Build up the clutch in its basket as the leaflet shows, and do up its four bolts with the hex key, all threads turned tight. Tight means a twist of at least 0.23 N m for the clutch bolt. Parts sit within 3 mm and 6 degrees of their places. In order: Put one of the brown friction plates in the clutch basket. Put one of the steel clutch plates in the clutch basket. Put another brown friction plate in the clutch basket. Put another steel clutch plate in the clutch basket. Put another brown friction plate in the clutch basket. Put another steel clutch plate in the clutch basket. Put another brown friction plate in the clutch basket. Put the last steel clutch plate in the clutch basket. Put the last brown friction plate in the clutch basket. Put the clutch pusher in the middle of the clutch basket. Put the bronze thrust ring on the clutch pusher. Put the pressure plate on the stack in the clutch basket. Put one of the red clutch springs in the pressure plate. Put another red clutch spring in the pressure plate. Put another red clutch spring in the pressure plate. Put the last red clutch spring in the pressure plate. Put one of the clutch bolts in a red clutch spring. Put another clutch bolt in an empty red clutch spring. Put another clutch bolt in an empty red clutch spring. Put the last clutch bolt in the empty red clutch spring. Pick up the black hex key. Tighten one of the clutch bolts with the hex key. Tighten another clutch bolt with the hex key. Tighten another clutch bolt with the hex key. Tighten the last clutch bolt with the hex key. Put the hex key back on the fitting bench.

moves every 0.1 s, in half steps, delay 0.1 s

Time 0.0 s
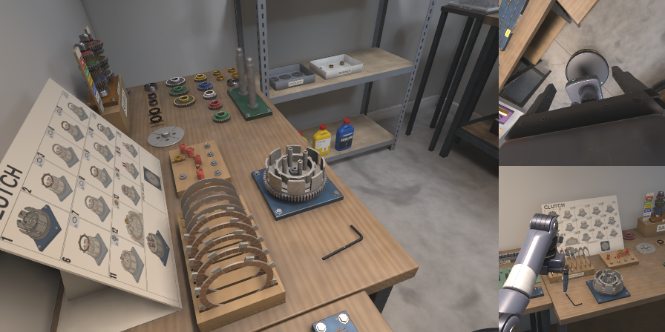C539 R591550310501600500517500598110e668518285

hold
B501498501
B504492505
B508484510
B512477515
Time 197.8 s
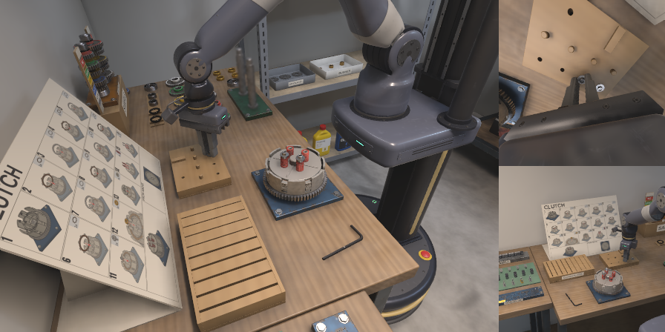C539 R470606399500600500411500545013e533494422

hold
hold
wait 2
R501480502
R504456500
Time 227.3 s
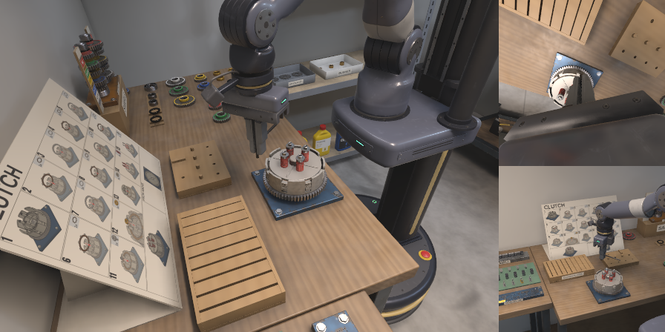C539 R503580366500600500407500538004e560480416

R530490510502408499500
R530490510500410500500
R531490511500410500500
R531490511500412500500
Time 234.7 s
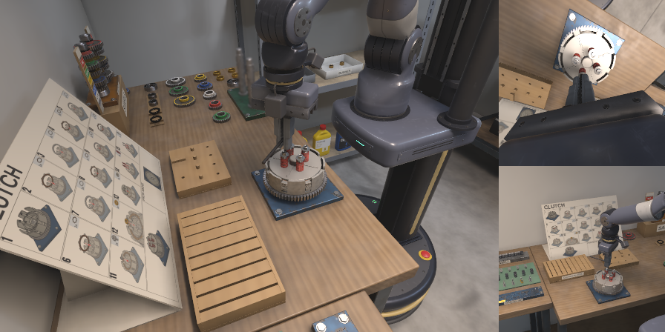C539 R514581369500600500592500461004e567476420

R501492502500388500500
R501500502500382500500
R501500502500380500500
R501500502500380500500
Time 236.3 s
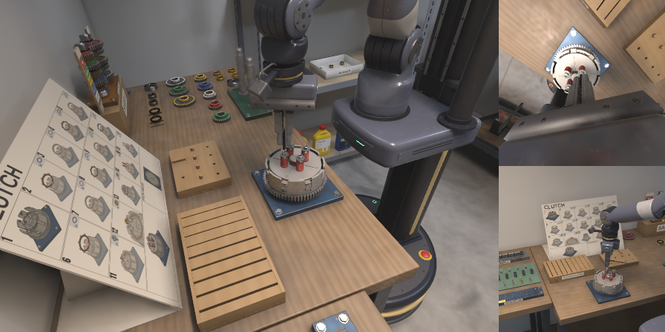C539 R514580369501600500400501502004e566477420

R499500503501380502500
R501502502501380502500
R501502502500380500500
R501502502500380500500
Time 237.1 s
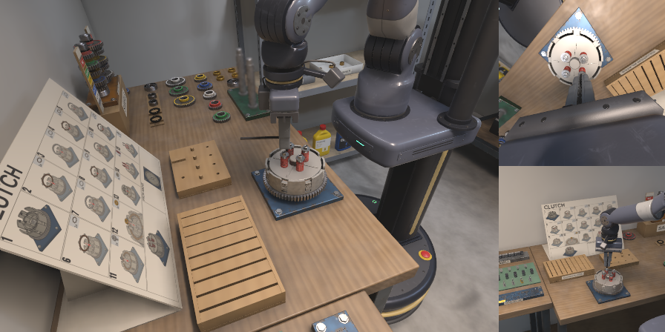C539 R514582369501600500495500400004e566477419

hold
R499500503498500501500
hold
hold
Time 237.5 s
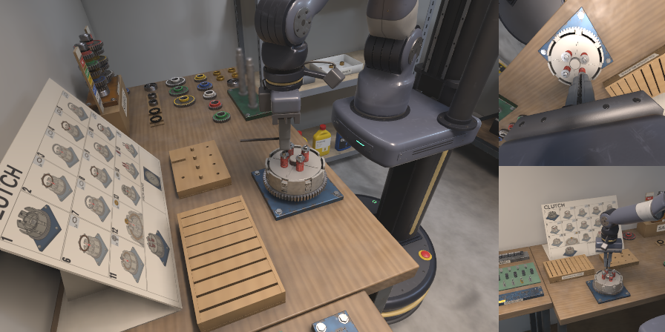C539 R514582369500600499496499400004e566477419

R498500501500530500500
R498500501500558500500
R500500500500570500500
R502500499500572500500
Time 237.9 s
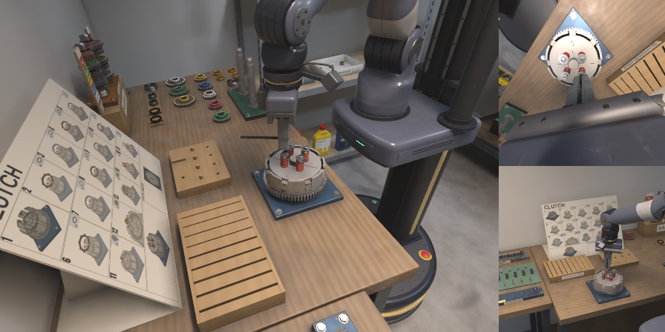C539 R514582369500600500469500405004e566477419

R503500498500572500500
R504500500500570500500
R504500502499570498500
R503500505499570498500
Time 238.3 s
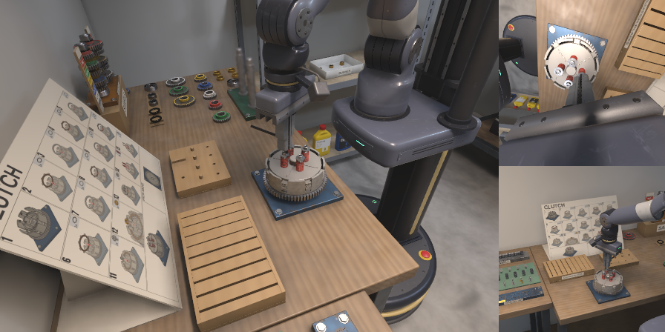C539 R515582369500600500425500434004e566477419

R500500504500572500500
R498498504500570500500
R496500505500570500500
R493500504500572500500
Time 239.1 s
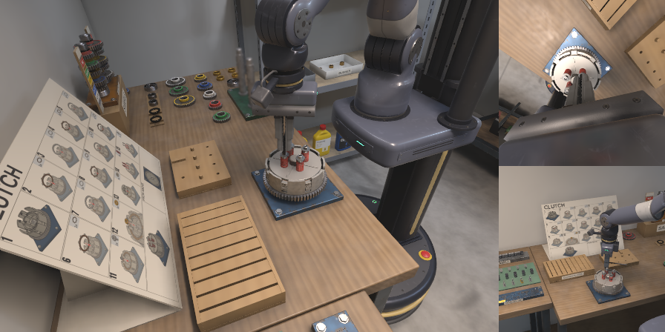C539 R514583369500600499406500534004e565477418

R502498503500572500500
R503500505500568500500
R502502506500542500500
R500504507502514499500
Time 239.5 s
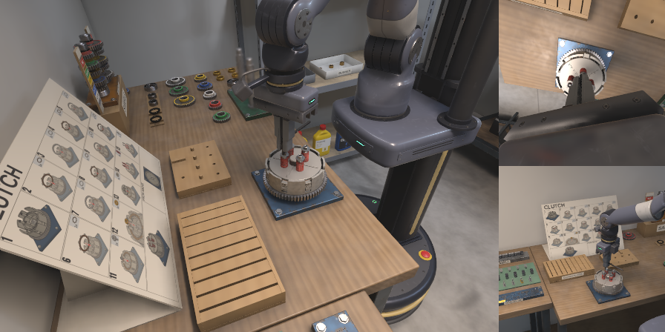C539 R514583368500600499434501575004e566477419

hold
hold
hold
R502502506502544499500
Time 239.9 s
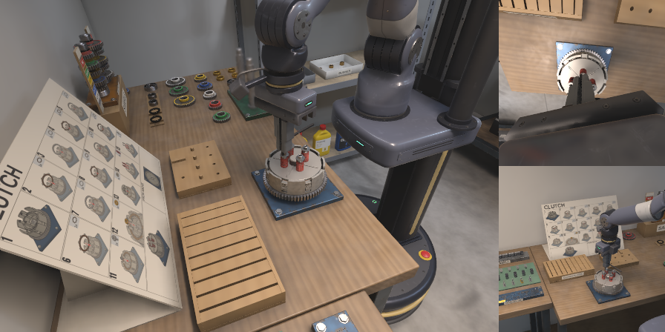C539 R514583368500600499436501576004e565477418

R500502504502588499500
R500502504502606499500
R502500503499608498500
R503500505499608498500
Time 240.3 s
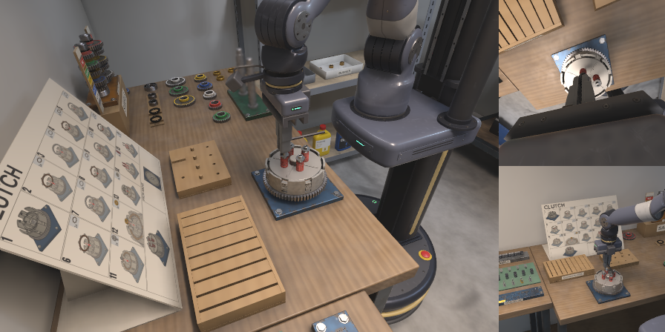C539 R514583369500600500492500600004e565477418

R503500505501608497500
R503502505501610497500
R504502507501610497500
R506502506501608497500
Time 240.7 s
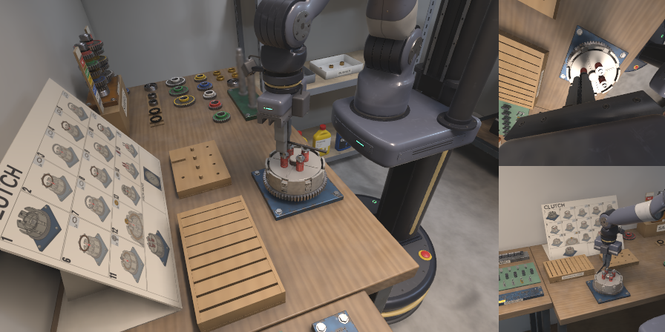C539 R513583369499600499567501574004e565477418

R508500505501608497500
R508500502499608498500
R508500502498608497500
R509500499498608497500
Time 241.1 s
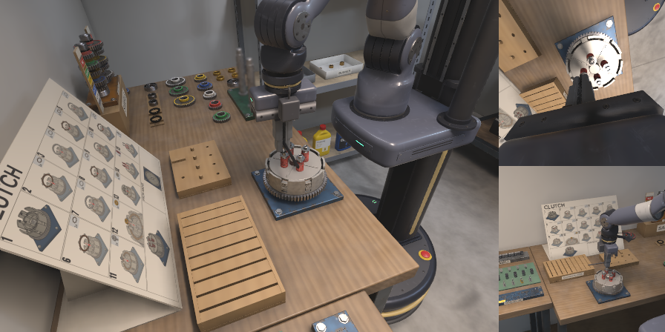C539 R513583370499600500600501503004e565477418

R506500498498602497500
R505500497499564498500
R504500495497522499500
hold
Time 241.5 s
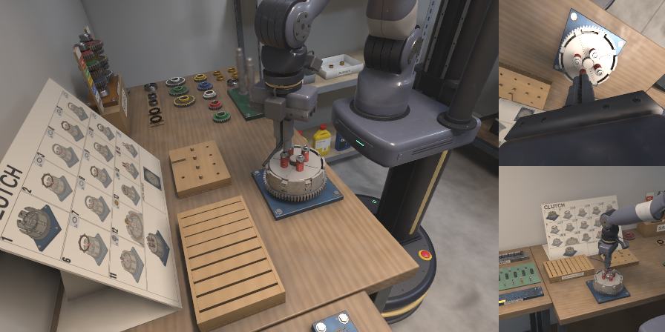C539 R514583370500600501585501447004e565477418

hold
hold
R499480498497460499500
R499466503497416499500
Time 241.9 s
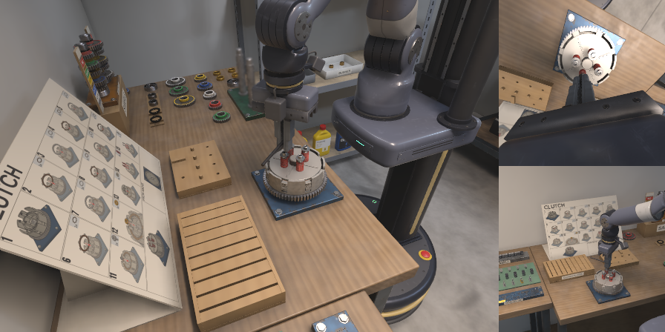C539 R515583370500600501586500449004e566477419

R504472502498392501500
R506490501500384500500
R504500500500380500500
R501502502500382500500
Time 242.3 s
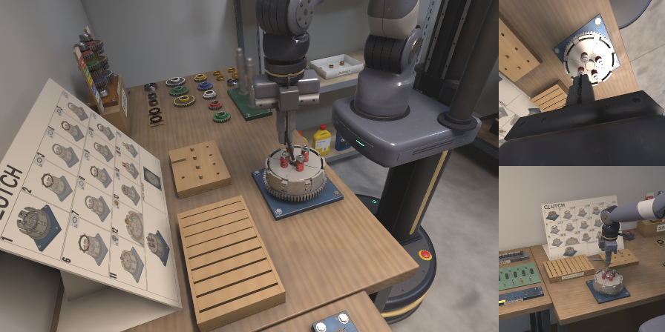C539 R515579370500600500596500527004e567476420

R501502502498380501500
R501502502500380500500
R501500502501380502500
R501500502500380500500
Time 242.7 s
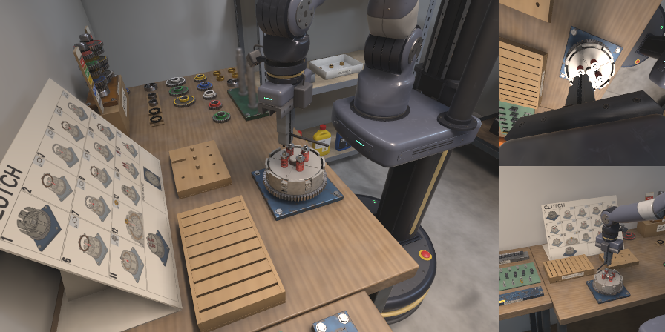C539 R515580370500600500539500592004e567476420

R499500503500380500500
R499502503500382500500
R501502502500380500500
R501502502500380500500
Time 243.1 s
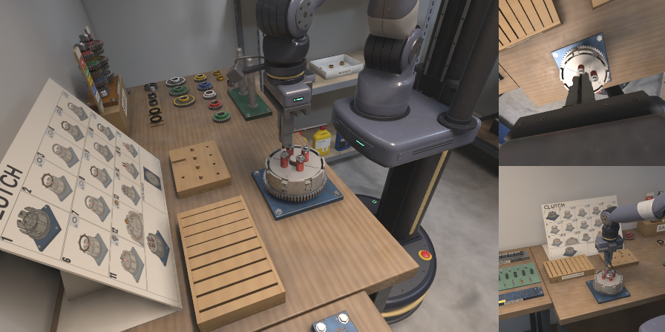C539 R515580370501600500452500588004e567476420

R501500502499380503500
R499500503499380503500
R501500502500380500500
R501502502500380500500
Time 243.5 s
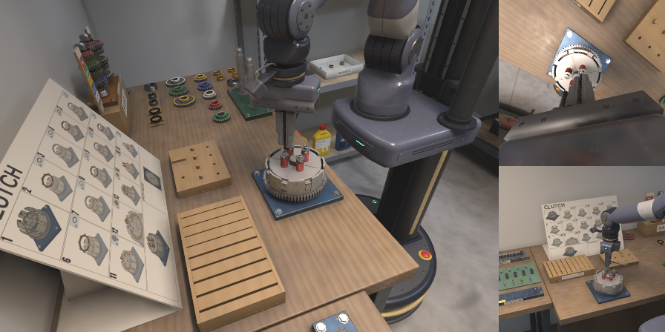C539 R515580370500600500401500517004e567476420

R499502503501380502500
R499500503501378502500
R501500502501380502500
R501500502500380500500
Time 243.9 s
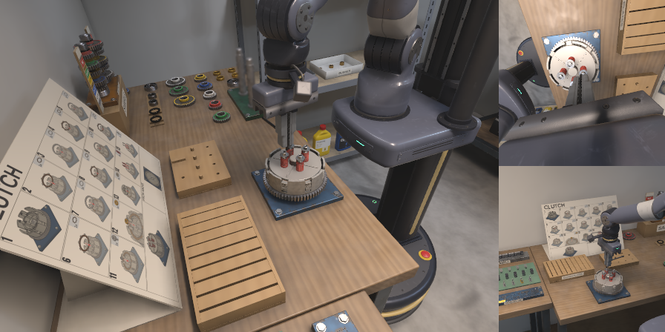C539 R515581370500600500425500434004e567476420

R501504502500380500500
R501506502500388500500
R501510502500428500500
R499510503498474501500
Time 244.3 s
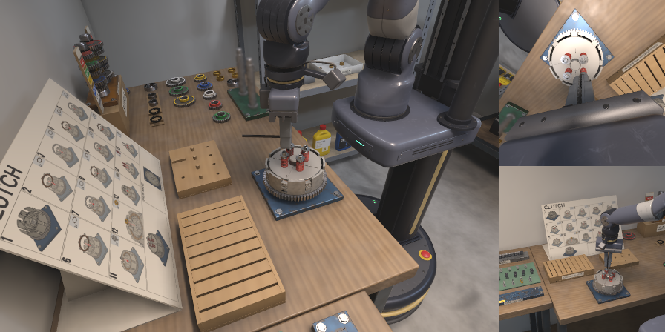C539 R515582370500600500499500400004e566477419

R499506503
R501502502
R501500502500500500500
hold
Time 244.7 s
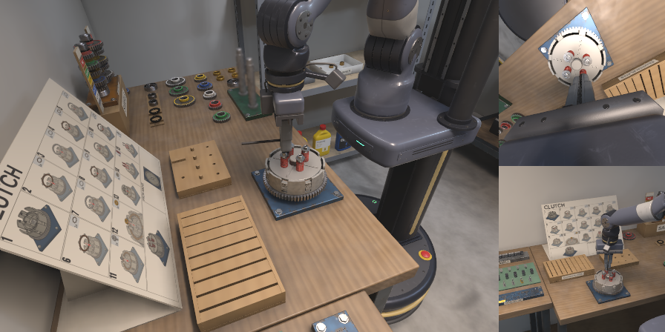C539 R515584370500600500503500400004e566477419

R501498502500508500500
R500498500500548500500
R502500499500592500500
R502500499500614500500
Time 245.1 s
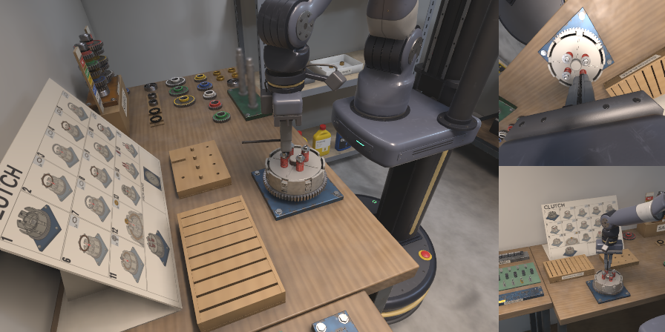C539 R515584369500600500479500402004e566477419

R502500499499618498500
R499498498499618498500
R497498499499618498500
R498498501500616500500
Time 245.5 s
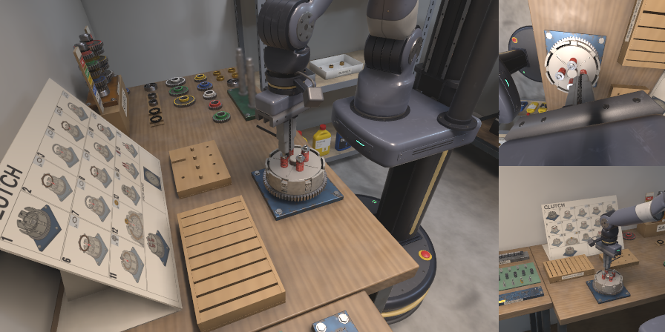C539 R515584369500600500411500454004e565477418

R498500501500618500500
R497500499500618500500
R497500502499618498500
R497498502499618498500
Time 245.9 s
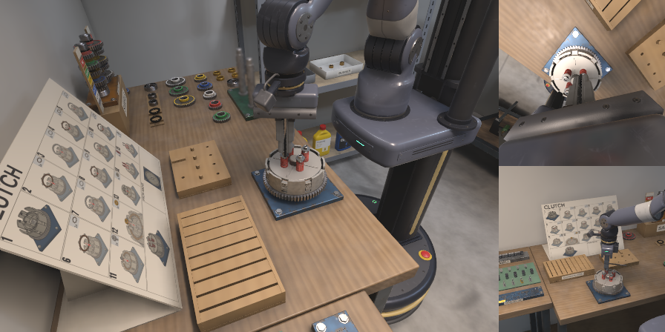C539 R515584368500600500408500539004e565477418

R498498504499618498500
R498500504500618500500
R499500503500618500500
R500498504499618498500
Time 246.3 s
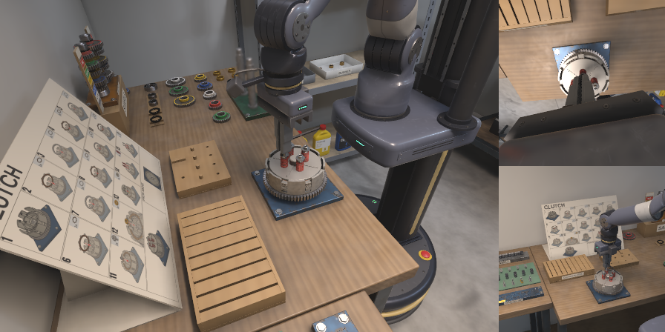C539 R514584369500600500473500596004e565478418

R499498506499618498500
R500500507500618500500
R502500506500618500500
R502498503499618498500
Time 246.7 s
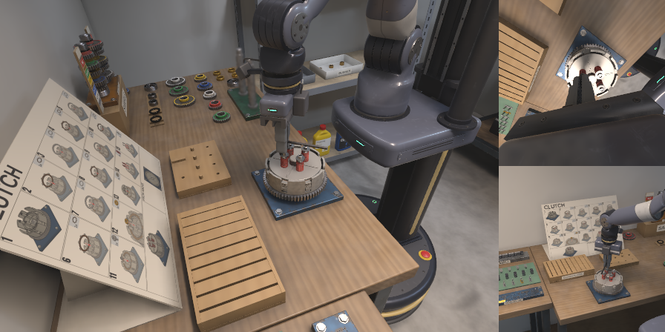C539 R514584369500600500557500582004e565477418

R502498503499618498500
R502500503500618500500
R503500505500618500500
R504500502500620500500
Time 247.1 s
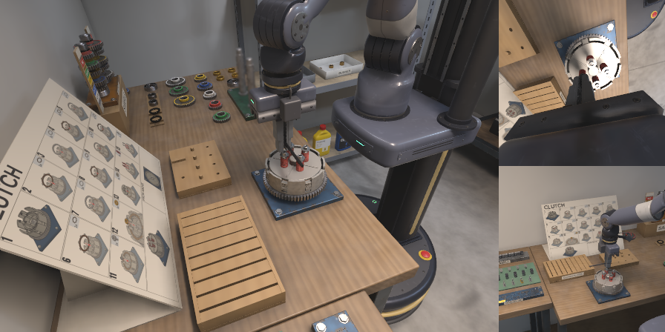C539 R514584370500600500600500508004e565477419

R504500502500610500500
R504500502500570500500
hold
hold
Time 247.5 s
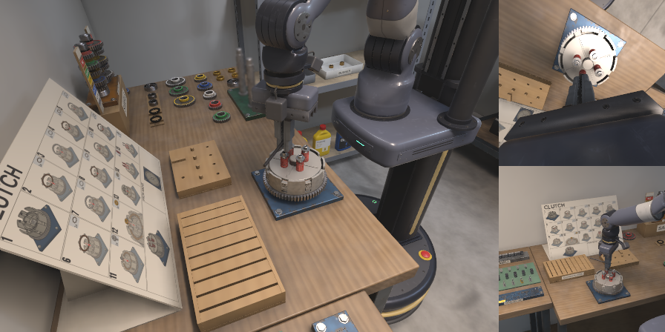C539 R515584370500600500585500447004e565477419

hold
R498480501500460500500
R498466501500418500500
R503472501498396501500
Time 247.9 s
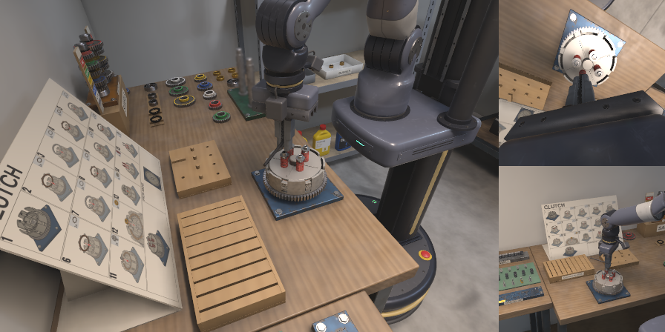C539 R514581370500600500594500466004e567476420

R507492500500388500500
R504500500500382500500
R501502502500380500500
R499502503500382500500
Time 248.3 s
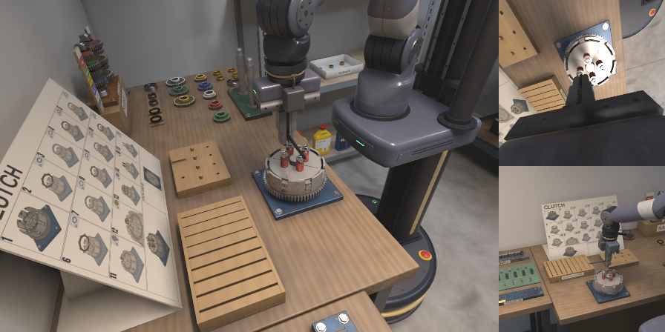C539 R515579370500600500588500548004e567476420

R501502502500380500500
R501500502500380500500
R501500502499380503500
R499500503499380503500
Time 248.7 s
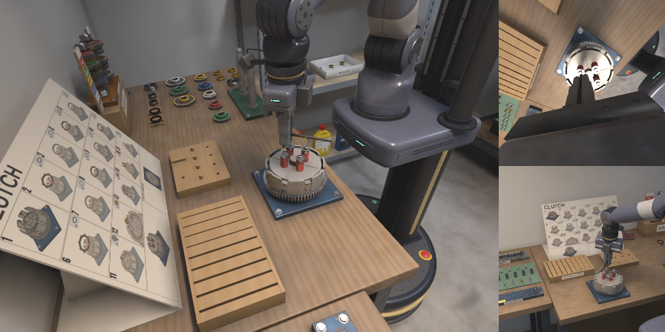C539 R515580370500600500517500598004e567476420

R501500502500380500500
R501502502500382500500
R501502502500380500500
R499500503501380502500
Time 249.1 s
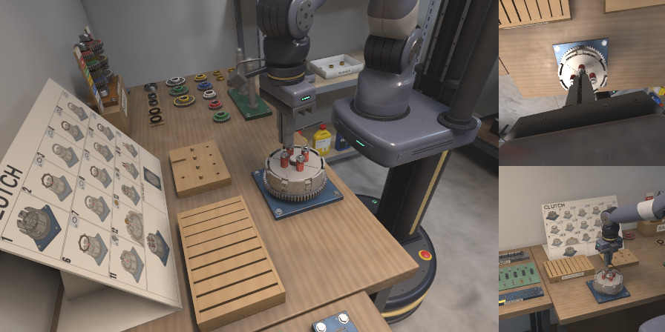C539 R515580370500600499434501575004e567476420

R499500503501380502500
R501502502501380502500
R501502502500380500500
R501500502500380500500
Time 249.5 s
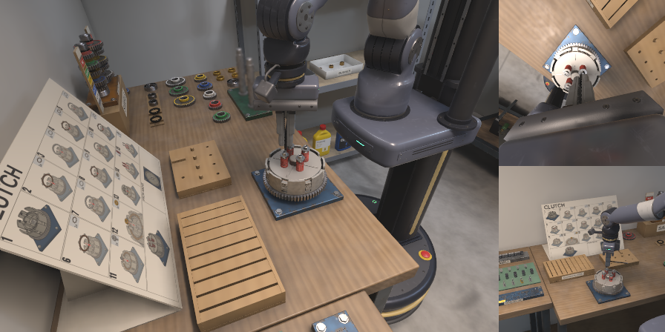C539 R515581370500600500400500495004e567476420

R499500503500378500500
R501500502501380502500
R501502502501380502500
R501504502498380501500
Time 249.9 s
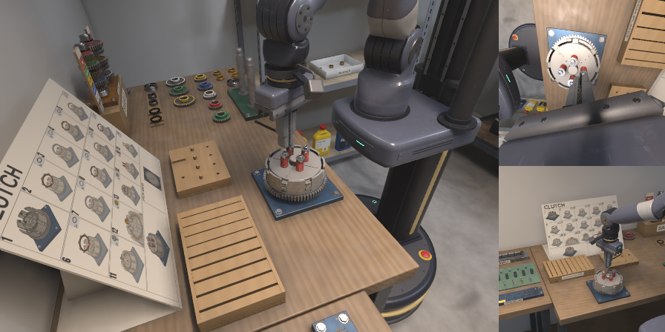C539 R515581370500600500442500419004e567477419

R499506503500390500500
R499508503500430500500
R500510500500472500500
R501508502
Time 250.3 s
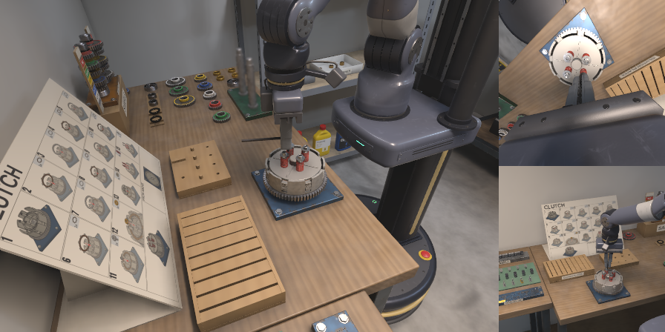C539 R515583370500600500502500400004e566477419

R501502502
hold
hold
R501500502500550500500
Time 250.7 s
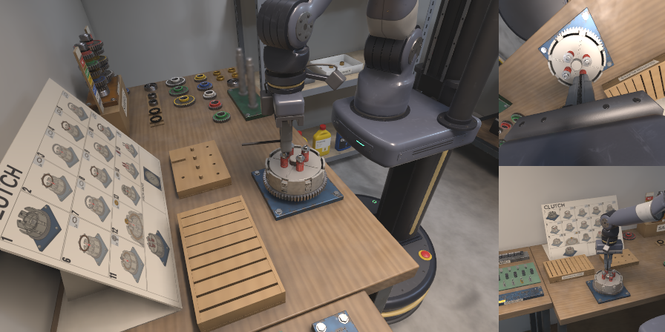C539 R515584370500600500503500400004e565477419

R502500499500598500500
R502500499500616500500
R500500500500618500500
R499500498499618498500
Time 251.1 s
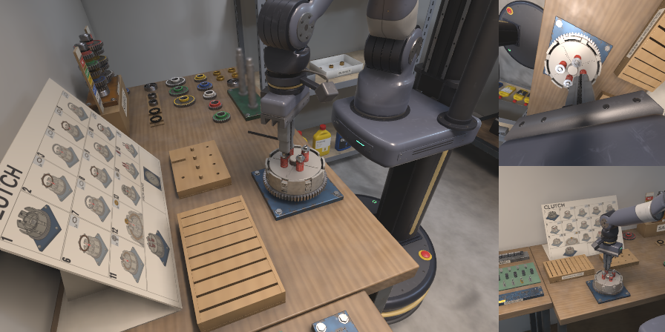C539 R515584369500600500431500428004e565477418

R499500498497618499500
R497500499500618500500
R498500501500618500500
R497500499500618500500
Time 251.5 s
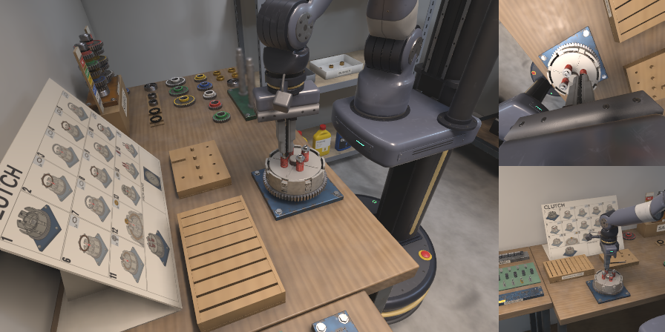C539 R515584369500600500400500508004e565477418

R498500501499618498500
R497500502499618498500
R498500504500618500500
R498500504500620500500
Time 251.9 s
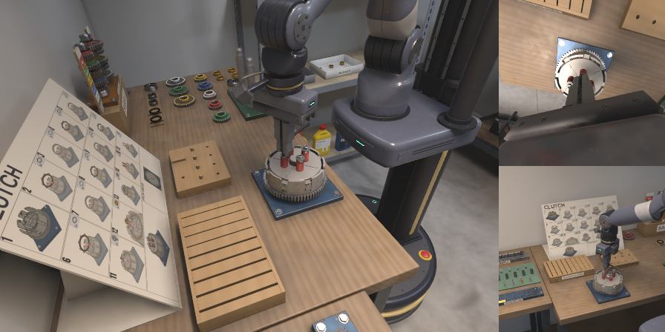C539 R514584368500600500443500582004e565478418

R498500504499618498500
R499500506499618498500
R499500506500618500500
R500502504500618500500
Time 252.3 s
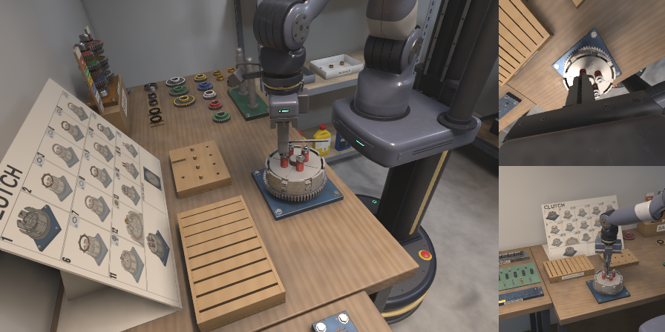C539 R514584369500600500526500596004e565478418

R502502506499620498500
R502502506499620498500
R503502505500618500500
R503502505500618500500
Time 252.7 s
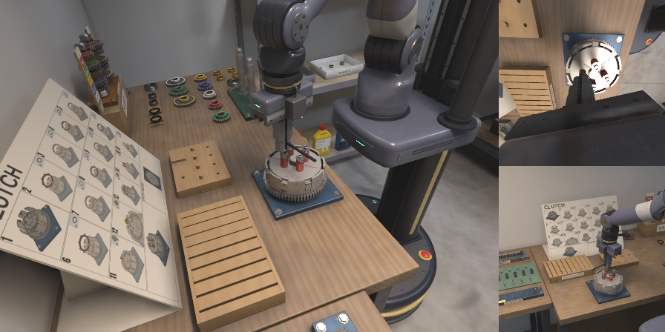C539 R514584370500600500591500540004e565477418

R503502505499618498500
R504502502499620498500
R504502502500610500500
R504502502500568500500
